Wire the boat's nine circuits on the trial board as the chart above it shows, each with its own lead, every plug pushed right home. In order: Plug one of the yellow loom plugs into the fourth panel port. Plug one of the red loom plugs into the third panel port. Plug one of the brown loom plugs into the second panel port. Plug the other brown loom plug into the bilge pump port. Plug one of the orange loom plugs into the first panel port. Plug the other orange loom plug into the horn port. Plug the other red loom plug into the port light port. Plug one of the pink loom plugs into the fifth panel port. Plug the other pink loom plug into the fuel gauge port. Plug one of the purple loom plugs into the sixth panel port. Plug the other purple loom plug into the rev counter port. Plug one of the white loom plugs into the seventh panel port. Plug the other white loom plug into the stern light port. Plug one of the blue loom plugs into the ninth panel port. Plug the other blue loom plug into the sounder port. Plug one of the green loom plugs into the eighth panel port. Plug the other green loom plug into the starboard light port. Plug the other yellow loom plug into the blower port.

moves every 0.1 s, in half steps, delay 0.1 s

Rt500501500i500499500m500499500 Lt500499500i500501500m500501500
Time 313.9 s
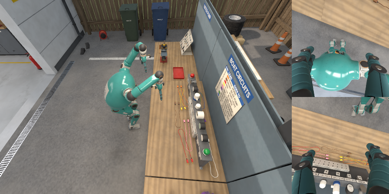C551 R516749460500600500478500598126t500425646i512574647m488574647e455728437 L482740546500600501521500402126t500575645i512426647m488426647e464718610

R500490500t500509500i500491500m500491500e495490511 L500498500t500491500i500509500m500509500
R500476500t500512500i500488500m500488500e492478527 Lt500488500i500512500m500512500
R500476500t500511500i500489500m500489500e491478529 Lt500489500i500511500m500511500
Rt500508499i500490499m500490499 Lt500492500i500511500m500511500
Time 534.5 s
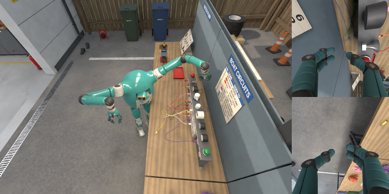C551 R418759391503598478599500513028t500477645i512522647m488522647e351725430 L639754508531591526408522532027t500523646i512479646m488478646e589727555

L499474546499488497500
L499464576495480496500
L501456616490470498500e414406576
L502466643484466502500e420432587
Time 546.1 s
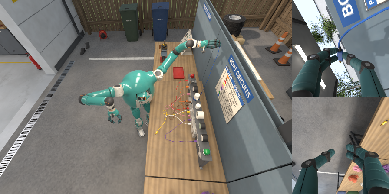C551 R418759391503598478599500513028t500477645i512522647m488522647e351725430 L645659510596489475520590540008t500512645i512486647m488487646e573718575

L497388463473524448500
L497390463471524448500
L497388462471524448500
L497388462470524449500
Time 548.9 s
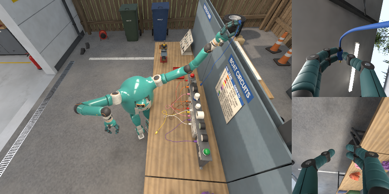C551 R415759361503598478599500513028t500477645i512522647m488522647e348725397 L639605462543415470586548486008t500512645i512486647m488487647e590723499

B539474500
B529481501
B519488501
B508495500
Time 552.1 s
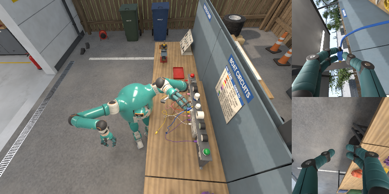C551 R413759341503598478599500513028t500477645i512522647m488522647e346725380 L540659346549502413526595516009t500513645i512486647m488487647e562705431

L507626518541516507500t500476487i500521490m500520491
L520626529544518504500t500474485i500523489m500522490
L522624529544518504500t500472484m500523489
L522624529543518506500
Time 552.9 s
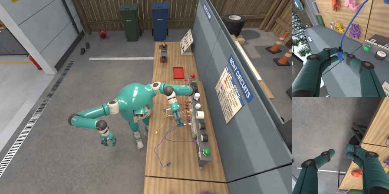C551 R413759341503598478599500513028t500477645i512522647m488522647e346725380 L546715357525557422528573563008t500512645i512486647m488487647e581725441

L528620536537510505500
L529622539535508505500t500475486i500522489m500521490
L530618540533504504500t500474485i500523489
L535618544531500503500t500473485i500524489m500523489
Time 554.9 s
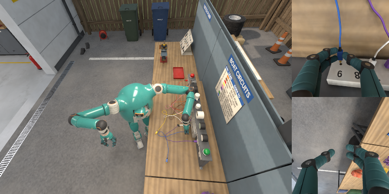C551 R413759341503598478599500513028t500477645i512522647m488522647e346725380 L583830393518598487518509598008t500512645i512486647m488487647e594765472

L504506502t500481490i500517492m500516493
hold
hold
L508500497499498502500t500480490
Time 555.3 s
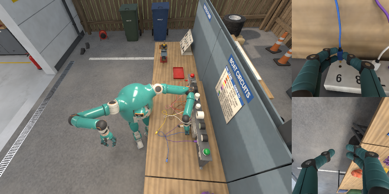C551 R413759341503597478599500513028t500477645i512522647m488522647e346725380 L584832393519597488518509598009t500513645i512486647m488487647e594765472

L514498493501496503500
L518498495
L519498496
L521498498
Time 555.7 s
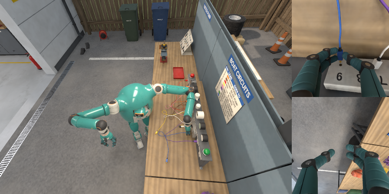C551 R413759341503598478599500513028t500477645i512522647m488522647e346725380 L587832392518598489516508598009t500513645i512486646m488487647e594764471

L519500497
L525500498
L532500497t500479489i500519492m500517493
L537500497t500476487i500521490m500519491
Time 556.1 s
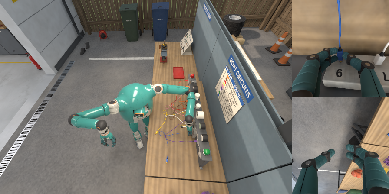C551 R413759341503598478599500513028t500477645i512522647m488522647e346725380 L591832391518598489517508598009t500513645i512486646m488487646e594764472

L537500495t500474485i500523489m500521490
L530502496t500472484m500522489
L526500496
L514500498498498495500
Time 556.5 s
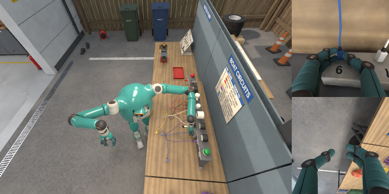C551 R412759342503597478599500513028t500477645i512522647m488522647e346725380 L592832391516598489517508598008t500512645i512486646m488487646e594764472

L503500499
L498500499
L494500499
L498500499
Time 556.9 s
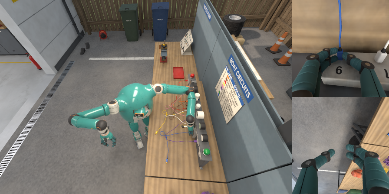C551 R413759341503598478599500513028t500477645i512522647m488522647e346725380 L592832391518598488516509598008t500512645i512486646m488487646e595764472

L505500498t500475486i500522490m500521490
Lt500477488i500519492m500519492
Lt500479489i500518492m500517492
Lt500476487i500520491m500519491
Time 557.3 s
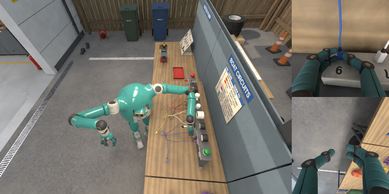C551 R413759341503598478599500513028t500477645i512522647m488522647e346725380 L592832391518598488516509598009t500512645i512486646m488487646e594764472

Lt500474485i500522490m500521490
Lt500479489i500518492m500517492
L503500499t500493497i500506498m500506498
L501500498t500501500i500499500m500499500
L500500500t500502500i500498500m500498500
L497492501t500503500i500497500m500497500
L488464503500504500500t500503500i500496500m500496500
L476432500500512500500t500507500i500493500m500493500
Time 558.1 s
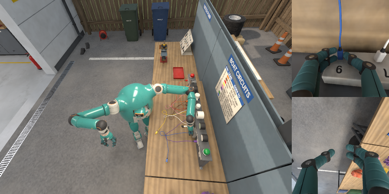C551 R413759341503598478599500513028t500477645i512522647m488522647e346725380 L591829391518598488517509598016t500516645i512483647m488484647e595763472

L464408488500526500500i500495500
L453396473502538501500
L447396457503548499500t500502500e494464454
L438404442503556499500
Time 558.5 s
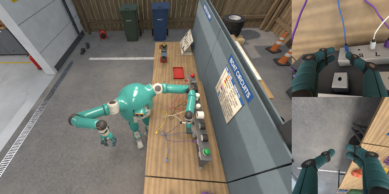C551 R413759341503598478599500513028t500477645i512522647m488522647e346725380 L582807386515598484543508590027t500522645i512478647m488478647e594755468

L424434429503560499500
L414466418502562501500
L410500412500560500500
L408522411500556500500
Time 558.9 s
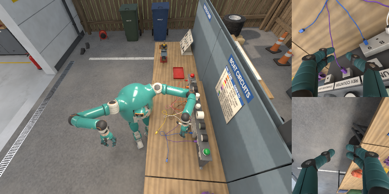C551 R413759341503598478599500513028t500477645i512522647m488522647e346725380 L564799369507598480578507562028t500523645i512478647m488478647e590756448

L409538414501552498500
L409544414499554497500
L415554416498554499500e445524423
L418562420498552499500
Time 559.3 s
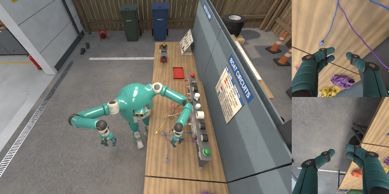C551 R413759341503598478599500513028t500477645i512522647m488522647e346725380 L544808350500598479596506526028t500523645i512478647m488478647e578761429

L422570424498552499500
L428576431498550499500
L441576441498544499500
L456572456498534499500
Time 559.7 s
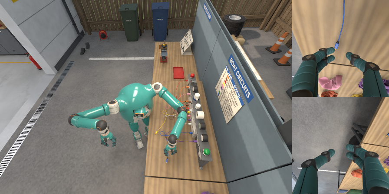C551 R413759341503598478599500513028t500477645i512522647m488522647e346725380 L528824335493598481599505490028t500523645i512478647m488478647e564769415

L474564475498522499500
L491550491498510499500
L501528498497504501500
hold
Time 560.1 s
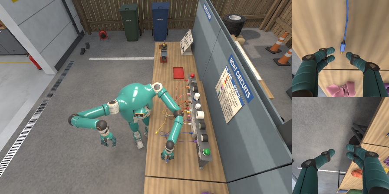C551 R413759341503598478599500513028t500477645i512522647m488522647e346725380 L525834332491598481598505479028t500523645i512478647m488478647e559774413

hold
L500500500
hold
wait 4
L504518500500508500500t500498499i500503499m500503499
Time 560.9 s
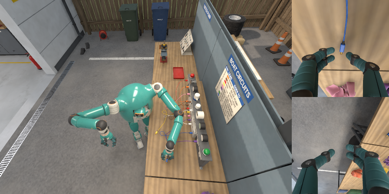C551 R413759341503598478599500513028t500477645i512522647m488522647e346725380 L525834332491598481598505479028t500523645i512478647m488478647e559774413

L507538499501514498500t500491497i500508498m500508498
L505542498501512498500t500496499i500503499m500503499
L501534498500508500500t500490497i500508498m500508498
L500528500t500503502i500498501m500498501
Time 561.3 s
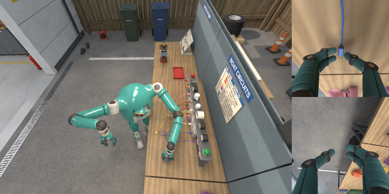C551 R413759341503598478599500513028t500477645i512522647m488522647e346725380 L526841331490598482596504471017t500517643i512483645m488483645e557777413

L500522500
L502512501t500507503m500495502
L502510501i500496502m500498501
Li500495502
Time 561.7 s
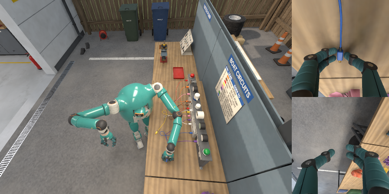C551 R413759341503597478599500513028t500477645i512522647m488522647e346725380 L526844331490598482595504470018t500517644i512484645m488480647e556778413

Lt500505502
Lt500500502i500500502m500505500
L501506503t500498501i500501502m500506500
L500504504t500497501i500502502m500506500
Lt500495500i500504501m500506500
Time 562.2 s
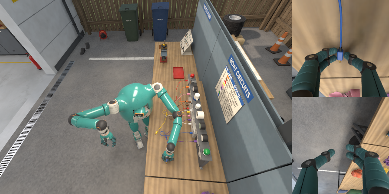C551 R413759341503598478599500513028t500477645i512522647m488522647e346725380 L526843331490598482595504470014t500516646i512485646m488485647e557778413

L501508503t500499500i500504501m500506500
Lt500495498i500503499m500505498
Lt500483492i500511495m500512494
Lt500473485i500518491m500519490
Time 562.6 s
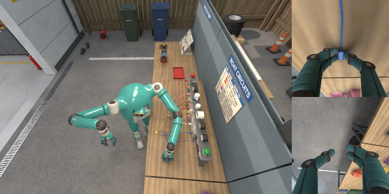C551 R413759341503598478599500513028t500477645i512522647m488522647e346725380 L525843332489598482595505470010t500515645i512487646m488488647e557778413

L505502502t500471483i500521490m500522489
L506472505501494498500t500473484
L509438509500484500500t500473485e527464508
L522410525497468501500t500479489i500517493m500518492
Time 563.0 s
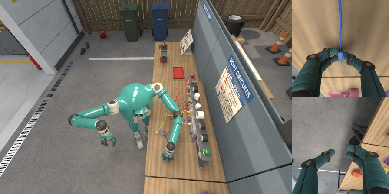C551 R413759341503598478599500513028t500477645i512522647m488522647e346725380 L527837333491598481597504476008t500513644i512487646m488488646e560775414

L538406548500454500500t500481491i500515494m500516493
L552404560502442501500t500480490i500516493m500517492
L558408567501436503500t500477488i500518492m500519491
L563416574501434503500t500475486i500520491m500521490
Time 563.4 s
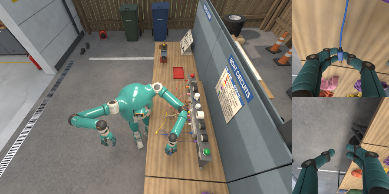C551 R413759341503598478599500513028t500477645i512522647m488522647e346725380 L537817344498598478599505515009t500513645i512487646m488488646e573766424

L568422578501434503500t500474485i500521490m500522489
L573434583501434503500
L577446589501434503500
L578456591502434501500e547466582
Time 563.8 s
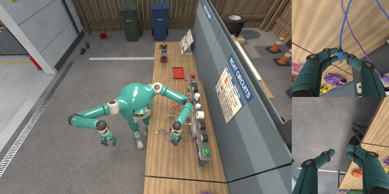C551 R413759341503598478599500513028t500477645i512522647m488522647e346725380 L552802362507597479580507560008t500513644i512487646m488488646e585759439

L579462592500434500500
L580476590499432502500
L579494588501432503500
L569522566502442501500t500476487i500520491m500520490
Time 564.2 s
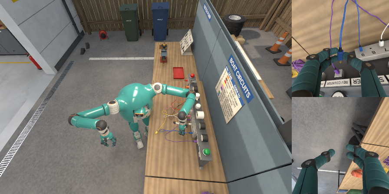C551 R413759341503598478599500513028t500477645i512522647m488522647e346725380 L570797382516597484541508591008t500513644i512487646m488488646e593753459

L558540541500456500500t500482492i500515494m500516493
L554536517500474500500
L546514501500488500500
L527504499t500481491
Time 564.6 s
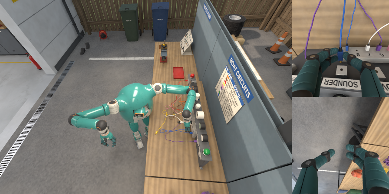C551 R413759341503598478599500513028t500477645i512522647m488522647e346725380 L581803387519597488519509598009t500514645i512487646m488488646e594754466

hold
hold
hold
hold
L507500494500494500500
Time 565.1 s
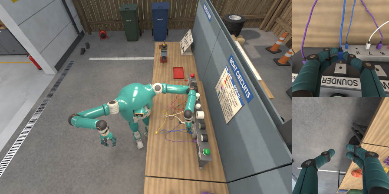C551 R413759341503598478599500513028t500477645i512522647m488522647e346725380 L582804388519597488519508598009t500514645i512487646m488488646e594754466

L516498494499490502500
L525498494
L528500497
L525500498
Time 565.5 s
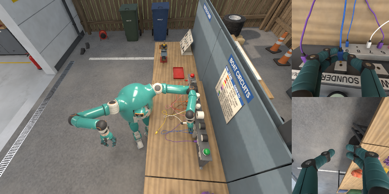C551 R413759341503598478599500513028t500477645i512522647m488522647e346725380 L587803386518598489515509599009t500514645i512487646m488488646e594755466

L521500496
L526500496
L532500497t500480490i500516493
L537500497t500477488i500519491m500518491
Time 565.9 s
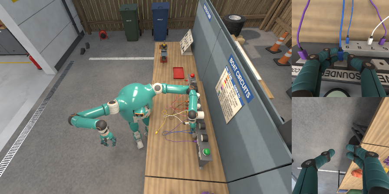C551 R413759341503597478599500513028t500477645i512522647m488522647e346725380 L591803386518598489515509598009t500514645i512487646m488488646e594754466

L539502496t500474486i500521490m500520490
L530502496t500473484m500521489
hold
L517502497t500473485
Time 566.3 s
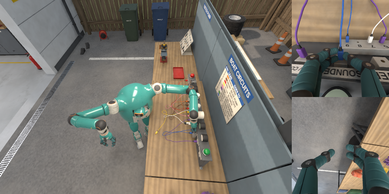C551 R412759342503597478599500513028t500477645i512522647m488522647e346725380 L592803386517598489516509598008t500514644i512487646m488489646e594755467

L505502498
L498502499
L496500500
L500500500
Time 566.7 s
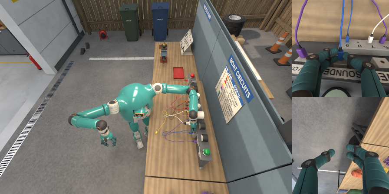C551 R413759341503598478599500513028t500477645i512522647m488522647e346725380 L592803386518598488515509599008t500513644i512487646m488488646e594754467

L505500498t500475487i500519492m500520491
Lt500481491i500514494m500515493
Lt500478489i500516493m500517492
Lt500475487i500519492m500520491
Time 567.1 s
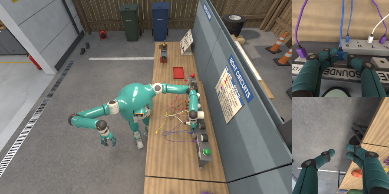C551 R413759341503597478599500513028t500477645i512522647m488522647e346725380 L592803386518598488515509598009t500514645i512487646m488488646e594755467

Lt500473485i500521491m500522490
Lt500479490i500516494m500517493
Lt500493497i500505498m500506498
L501500498t500501500i500499500m500499500
Lt500502500i500498500m500498500
L497494501t500503500i500497500m500497500
L482466505t500503500i500496500m500496500
L463438510t500506500i500494500m500492500e498468495
L429436512
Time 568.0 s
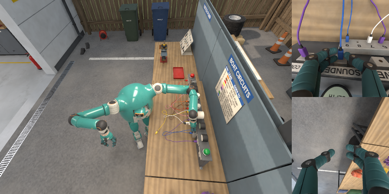C551 R413759341503598478599500513028t500477645i512522647m488522647e346725380 L589798386518598488515509598017t500518645i512483646m488484647e594751466

L402452513
L403470512502500501500i500498500
L419478510e492484468
L452490505e495484482
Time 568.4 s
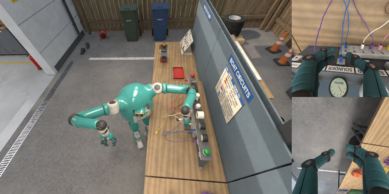C551 R413759341503598478599500513028t500477645i512522647m488522647e346725380 L570789389519598488515509599027t500523645i512479646m488478647e593748461

hold
hold
hold
hold
